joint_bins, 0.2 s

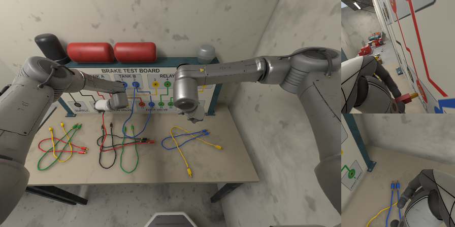R joints 84 43 -80 112 -113 96 10, 553 -79 242, 44 35 -83, 0 -92 -39, 12, tips 17 31 122, 18 72 124, 7 47 80, -11 44 71. L joints 84 38 -124 60 -117 73 -27, 738 419 92, 33 28 -90, 2 -96 -29, 0, tips 18 -39 123, 19 -62 124, 7 -49 67, -11 -46 60. Torso joints 825. Base. Head -1 47. Camera 137 0 703, 68 -1 -74, -1 -100 0

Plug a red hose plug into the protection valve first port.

128 128 128 128 128 128 128 29 128 128 128 128 128 128 128 128 128 128 128 128 128 128 128 128 128 128 128 0 126 136 134 126 120 135 128 128 127 128 127 128 128 128 128 128 128 128
